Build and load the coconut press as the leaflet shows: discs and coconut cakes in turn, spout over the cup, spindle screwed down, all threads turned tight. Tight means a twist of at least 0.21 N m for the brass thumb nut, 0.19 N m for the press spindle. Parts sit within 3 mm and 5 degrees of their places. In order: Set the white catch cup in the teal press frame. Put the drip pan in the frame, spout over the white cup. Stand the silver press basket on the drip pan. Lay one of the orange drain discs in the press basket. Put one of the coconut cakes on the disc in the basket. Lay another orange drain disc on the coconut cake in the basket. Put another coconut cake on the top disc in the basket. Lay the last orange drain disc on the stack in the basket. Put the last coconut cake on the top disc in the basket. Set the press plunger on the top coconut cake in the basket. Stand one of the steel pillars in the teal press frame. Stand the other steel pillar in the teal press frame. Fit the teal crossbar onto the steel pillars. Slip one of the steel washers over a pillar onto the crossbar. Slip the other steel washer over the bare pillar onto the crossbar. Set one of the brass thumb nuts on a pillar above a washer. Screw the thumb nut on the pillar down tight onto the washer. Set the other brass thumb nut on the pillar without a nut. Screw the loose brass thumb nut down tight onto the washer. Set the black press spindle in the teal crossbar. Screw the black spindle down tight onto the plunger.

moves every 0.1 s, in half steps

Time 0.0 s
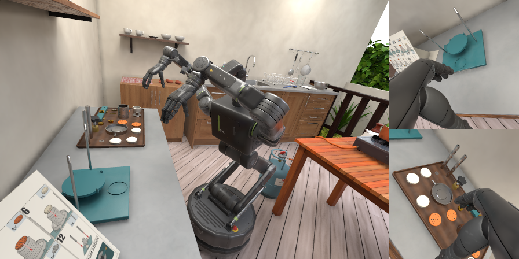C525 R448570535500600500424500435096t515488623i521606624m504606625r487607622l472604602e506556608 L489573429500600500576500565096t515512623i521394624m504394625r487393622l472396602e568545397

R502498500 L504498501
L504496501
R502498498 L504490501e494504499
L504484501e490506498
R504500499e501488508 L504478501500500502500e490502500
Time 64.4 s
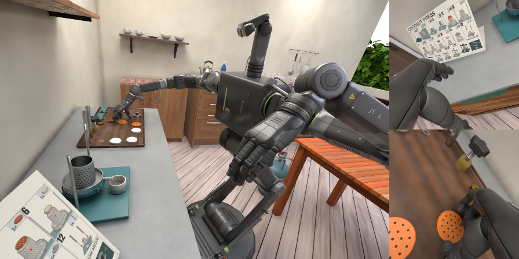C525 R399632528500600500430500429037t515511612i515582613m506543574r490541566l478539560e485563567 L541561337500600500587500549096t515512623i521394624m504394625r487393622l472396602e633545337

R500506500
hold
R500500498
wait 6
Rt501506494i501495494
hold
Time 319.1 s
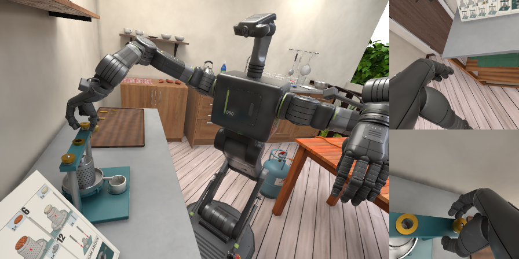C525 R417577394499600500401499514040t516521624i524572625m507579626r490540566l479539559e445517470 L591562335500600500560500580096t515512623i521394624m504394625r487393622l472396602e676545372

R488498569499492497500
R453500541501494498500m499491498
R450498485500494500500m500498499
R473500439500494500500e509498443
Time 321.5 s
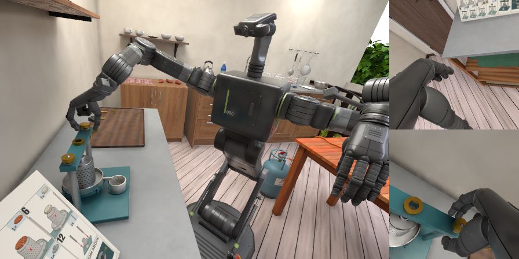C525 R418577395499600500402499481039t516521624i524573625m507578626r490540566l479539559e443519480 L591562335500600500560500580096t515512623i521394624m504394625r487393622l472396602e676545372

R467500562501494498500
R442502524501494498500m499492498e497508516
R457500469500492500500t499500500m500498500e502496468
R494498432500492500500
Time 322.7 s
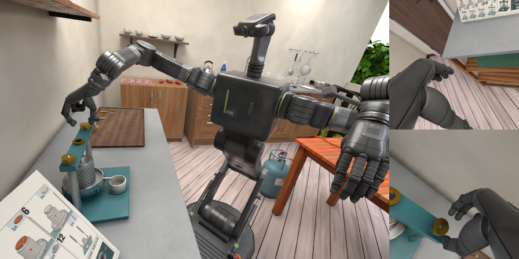C525 R410577401500600500406501466037t514520624i524573625m506572625r490540566l479539559e442521487 L591561336500600500560500580096t515512623i521394624m504394625r487393622l472396602e676545372

R543498449500492500500m500501500
R563498489499492502500t508507500
R538500540499494502500
R493500569498494499500t500501500e497512570
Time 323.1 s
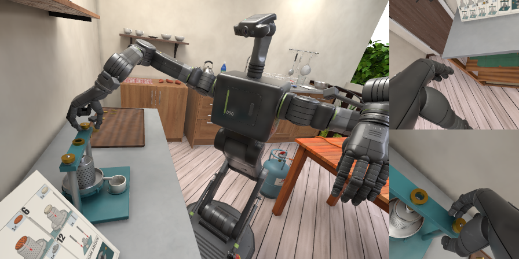C525 R419577396499600500408499460040t516521624i524573625m507579626r490540566l479539559e442521487 L591562335500600500560500580096t515512623i521394624m504394625r487393622l472396602e676545372

R454502552501494498500m499494499e498512547
R439502511501494498500m499491499e497508501
R464500461500492500500m500498500e499498461
R507496431500492500500
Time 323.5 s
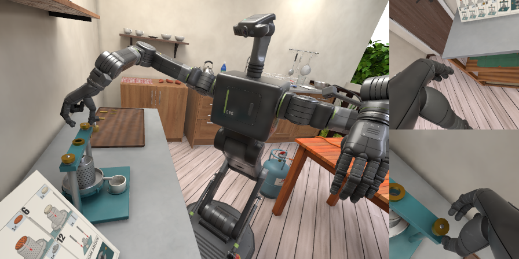C525 R410577400500600500410500456038t513520624i524573625m506572625r490540566l479539559e442522489 L591561336500600500560500580096t515512623i521394624m504394625r487393622l472396602e676545372

R524498443
R514498467t508507500m500501500
Rt505508500
Rt501502500
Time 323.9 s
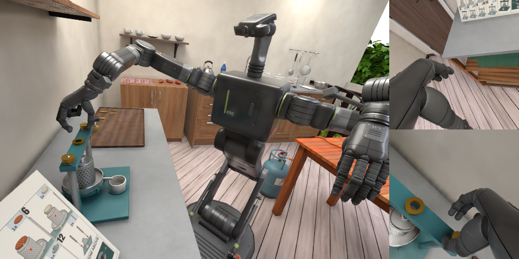C525 R413577392500600500411500454038t515520624i524573625m506573625r490540566l479539559e442521483 L591561335500600500560500580096t515512623i521394624m504394625r487393622l472396602e676545372

hold
Rt499499500
hold
R499498502
hold
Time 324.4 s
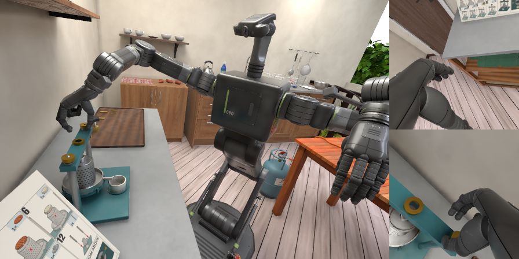C525 R413577392500600500411500454037t515521625i524573625m506573625r490540566l479539559e442521483 L591561336500600500560500580096t515512623i521394624m504394625r487393622l472396602e676545372

hold
R529498519500496500500
R550498536500494500500
R525498558500492500500
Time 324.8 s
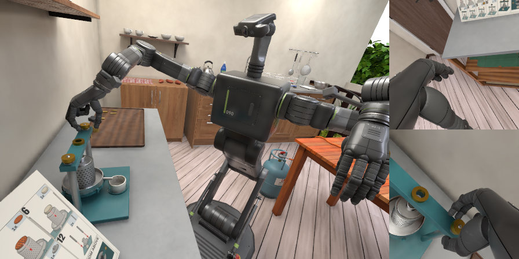C525 R419577397500600500413500451039t515521625i524573625m507578626r490540566l479539559e442521487 L591561335500600500560500580096t515512623i521394624m504394625r487393622l472396602e676545372

R480498563500492500500e499514565
R449502535501494498500m499492498
R442502493503494499500m500494499
R477500451500494500500m500499500
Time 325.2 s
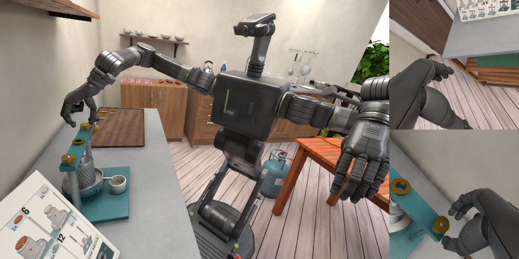C525 R409577401500600500415500447037t515521625i524573625m506572625r490540566l479539559e441523493 L591561336500600500560500580096t515512623i521394624m504394625r487393622l472396602e676545372

R524498437500492500500
R557498467500492500500e504486484
R559498514499494502500t508507500
R518498555500494500500t503503500
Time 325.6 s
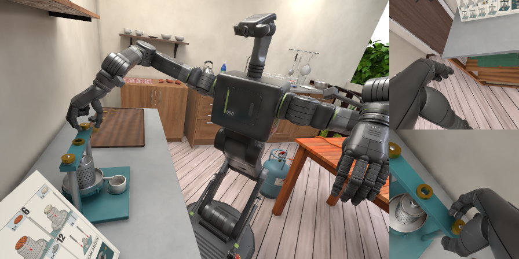C525 R419577397499600500418500442040t515521625i524573625m507578626r490540566l479539559e442522490 L591562335500600500560500580096t515512623i521394624m504394625r487393622l472396602e676545372

R471498564498492499500t500501500
R444502531501494498500t499500500m499492498
R443502487501494498500m499493499
R483498447500492500500m500499500e499488450
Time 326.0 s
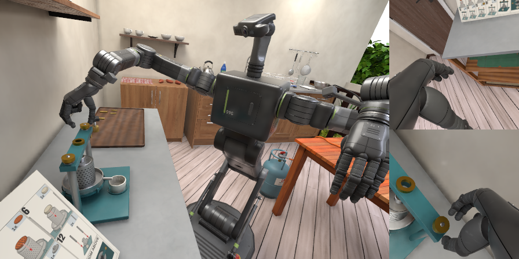C525 R409577400501600500422501438037t515521625i524573625m506572625r490540566l479539559e441525494 L591561336500600500560500580096t515512623i521394624m504394625r487393622l472396602e676545372

R532500440500492500500e504478450
R558498475499494502500e504486491
R557498519499494502500t508507500
R512498555500494500500t503503500
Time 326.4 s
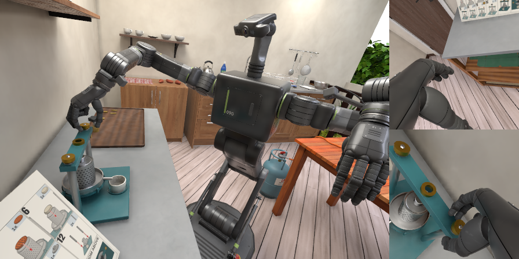C525 R419577397500600500425500434039t515521625i524573625m507577626r490540566l479539559e442523492 L591562335500600500560500580096t515512623i521394624m504394625r487393622l472396602e676545372

R466498561500492500500t501501500
R441502527501492498500t499500500
R445502481501494498500m499494499
R490500446500494500500m500499500e499484445
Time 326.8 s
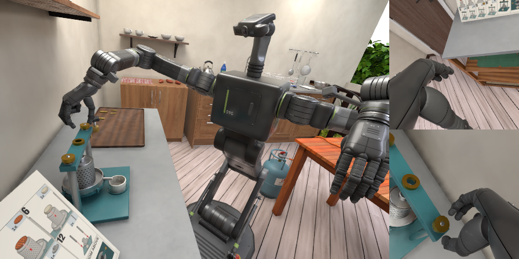C525 R409577399501600500429500430037t515521625i524573625m506572625r490540566l479539559e441526495 L591561336500600500560500580096t515512623i521394624m504394625r487393622l472396602e676545372

R537498442500492500500
R562496481500492500500t503501500
R555498525499492502500t508507500
R507498557499494502500t503503500
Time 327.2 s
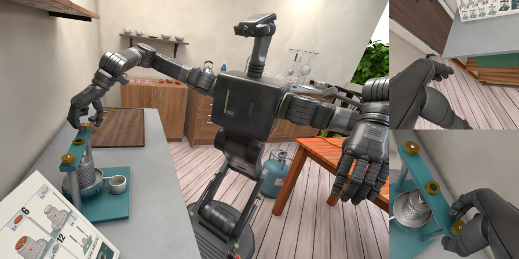C525 R419577398499600500433500426039t515520625i524573625m507577626r490540566l479539559e441524494 L591561335500600500560500580096t515512623i521394624m504394625r487393622l472396602e676545372

R461498557498494499500t500501500
R439502520501494498500m499493498e500506506
R445504477501494498500m499493498e497494462
R495498446500492500500i499496500m500499500e497486445
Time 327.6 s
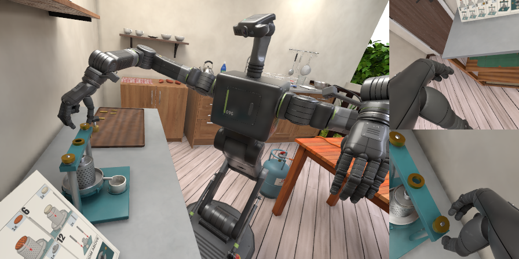C525 R409577399501600500437500423037t515521625i524573625m506572625r490540566l479539559e441526496 L591561336500600500560500580096t515512623i521394624m504394625r487393622l472396602e676545372

R544500447500492500500i500499500e500486459
R562498487500492500500t503501500
R552496530499494502500t507506500i500501500
R501498559500494500500
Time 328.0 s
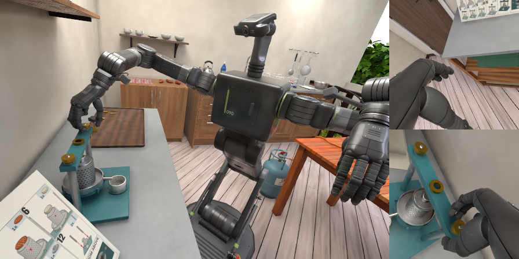C525 R419577399499600500441500419040t515520625i524573625m507577627r490540566l479539559e441525496 L591561335500600500560500580096t515512623i521394624m504394625r487393622l472396602e676545372

R454500552498492499500t501501500
R436504512501494498500m498492498
R447502471503494499500m499492498e496492453
R499498445500494500500i499497500m500498500e499480445
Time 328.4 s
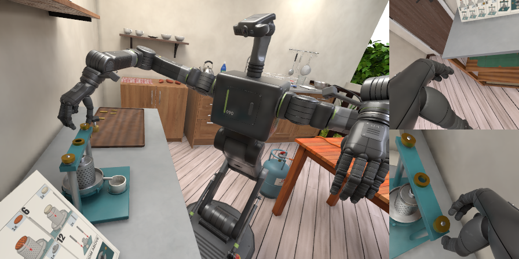C525 R409577398501600500446501416037t515521625i524574626m506572625r490540566l479539559e441527496 L591561336500600500560500580096t515512623i521394624m504394625r487393622l472396602e676545372

R547498450499494502500m500501500
R565498495499492502500t502502500m500501500
R550496536498492499500t507507500
R495498559498494499500t502503500
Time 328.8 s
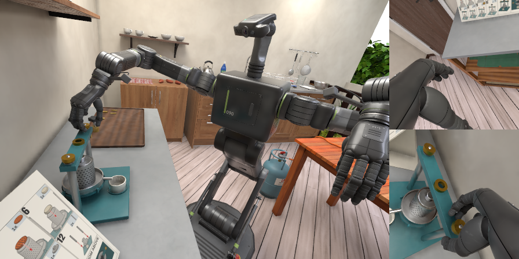C525 R419577399500600500450500413040t515520625i524573626m507577626r490540566l479539559e441526497 L591561335500600500560500580096t515512623i521394624m504394625r487393622l472396602e676545372

R448498546500494500500t500501500
R435502505503494499500
R449504467503494499500m499492498e496488448
R505500448500492500500i499497499m500498500
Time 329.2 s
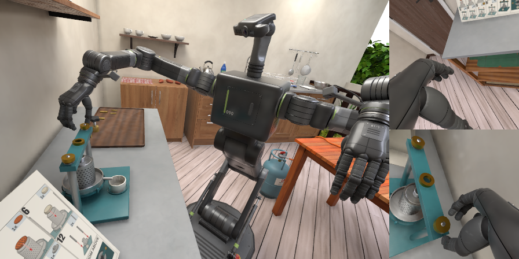C525 R409577398501600501455501411037t515521625i524573626m506572625r490540566l479539559e441528496 L591561336500600500560500580096t515512623i521394624m504394625r487393622l472396602e676545372

R552498459499494502500m500501500
R565498501498494499500
R548496540498492499500t510505500m500501500
R489498556500494500500
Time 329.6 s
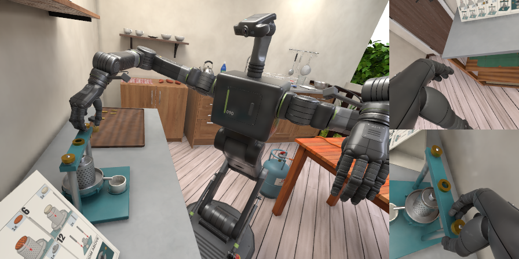C525 R419577400500600500460500408040t515520624i523573625m507578626r490540566l479539559e441527498 L591561335500600500560500580096t515512623i521394624m504394625r487393622l472396602e676545372

R445498542500494500500t501501500
R438502498501494498500t499500500m499492499e498498480
R455504462502494501500m500493499
R512500446500492500500m500499500
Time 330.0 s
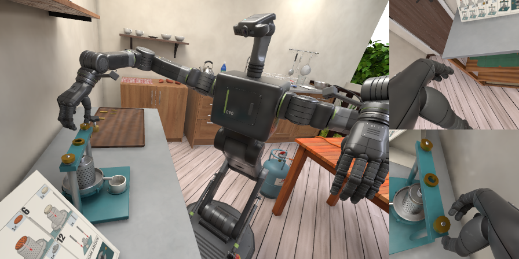C525 R409578397500600500465501406037t515521624i523573625m506572625r490540566l479539559e441528496 L591561336500600500560500580096t515512623i521394624m504394625r487393622l472396602e676545372

R557498463500494500500
R563498509500494500500
R544496546497492501500t510507500
R485498557499492502500e504514552
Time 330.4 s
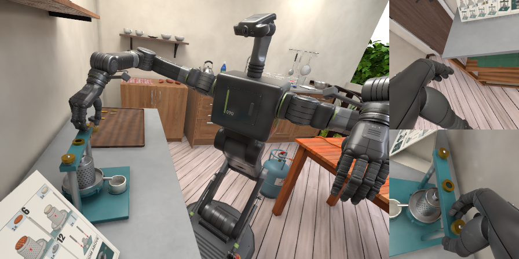C525 R419577400500600500471500404039t515521624i523573625m507578626r490540566l479539559e441529499 L591561335500600500560500580096t515512623i521394624m504394625r487393622l472396602e676545372

R446498536500492500500t501501500e500510515
R458502502501494498500m499492498e498500488
R497504477501496498500t499499500m499492498
R515500476i499494500m500498500
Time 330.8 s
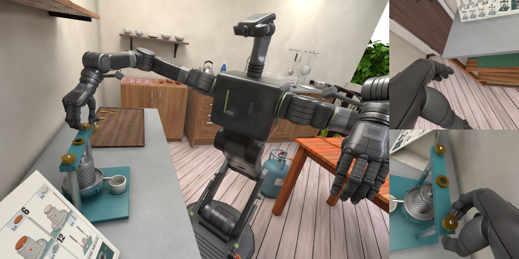C525 R414578399501600500475500403037t515521624i523573625m506572625r490540566l479539559e441529498 L591561336500600500560500580096t515512623i521394624m504394625r487393622l472396602e676545372

Ri500498500
Rm500501500
Ri500501500m500501500
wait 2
R499500497
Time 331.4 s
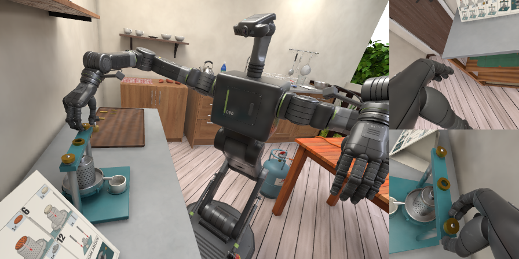C525 R415577399500600500475500403037t515520624i523573625m506573625r490540566l479539559e441529497 L591561336500600500560500580096t515512623i521394624m504394625r487393622l472396602e676545372

hold
hold
hold
Rt500502500i500498500m500497500
Rt500505500i500495500m500495500
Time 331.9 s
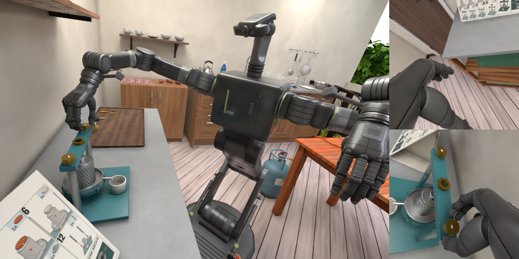C525 R414578398500600500475500403037t515521624i523572625m506572625r490540566l479539559e440529497 L591561336500600500560500580096t515512623i521394624m504394625r487393622l472396602e676545372

Rm500495500
Rt500504500i500495500m500495500
Rt500504500i500495500m500495500
Ri500495500m500495500
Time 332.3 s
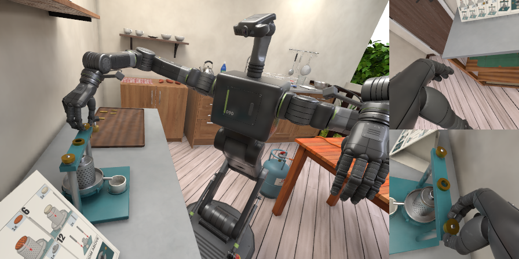C525 R414578398500600500475500403025t515526624i523566625m506566625r490540566l479539559e440529497 L591561336500600500560500580096t515512623i521394624m504394625r487393622l472396602e676545372

Rt500499500i500495500m500499500
Ri500495500
Rt500508498i500497499m500495498
Rt502520495i499492497m500490496r500500498l500500498
R499500502500504500500t502525492i498489496m500487495r500500497
R500498500500532500500l501500497
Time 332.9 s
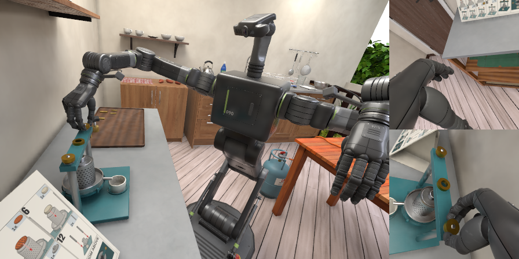C525 R414578398500600500474500403020t515528624i524562625m507565625r490540564l479539558e440529497 L591561336500600500560500580096t515512623i521394624m504394625r487393622l472396602e676545372

R500498500500564500500i498489496m499487495r500500497
R498498499500582500500t504526491i498488496m498485494r500500497l501500498
R497498501500588500500t507529489i498487495m498482492r500500497l500500498
R497498501500590500500t509532487i497486494m499481491r500500497l500500498
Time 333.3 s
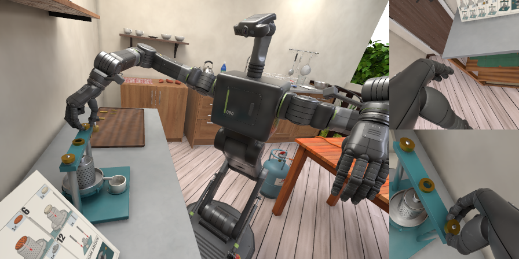C525 R415578398501600500429500430019t510529623i525560625m506565626r490540561l479540555e441524494 L591561336500600500560500580096t515512623i521394624m504394625r487393622l472396602e676545372

R497498501500590500500t511532487m500481491l500500498
R497498501500590500500i496487495r500501497l500501498
R497498501500586500500t515532487l500501498
R497498503500556500500
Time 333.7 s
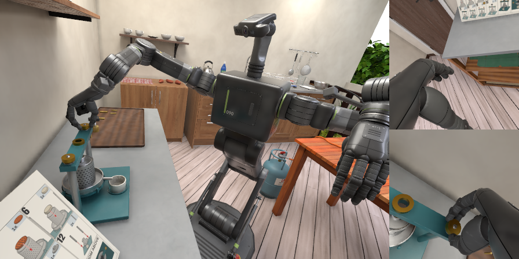C525 R414578397500600499401500484018t505530623i524559624m507566626r491541557l479540552e443519481 L591561335500600500560500580096t515512623i521394624m504394625r487393622l472396602e676545372

R498498506500526500500t520532487m498479490r499501499l500501499
hold
Rt522532487r499501499l500501499
Rt516527491i497491496m499483492
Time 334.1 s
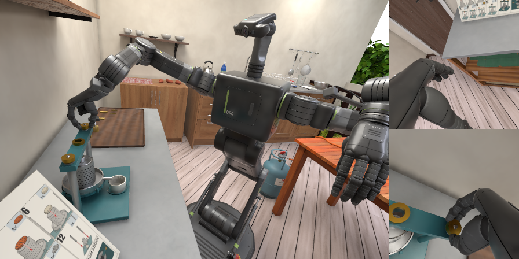C525 R414578397500600499400500495018t505530623i524558624m506566626r490542556l478542551e443519478 L591561335500600500560500580096t515512623i521394624m504394625r487393622l472396602e676545372

Rt508510498i499497499m500493498
Rt499500500i500501500m501500500r500500501l500499501
Rt500499500i500501500m500501500
Rt501498500i500502500m500501500
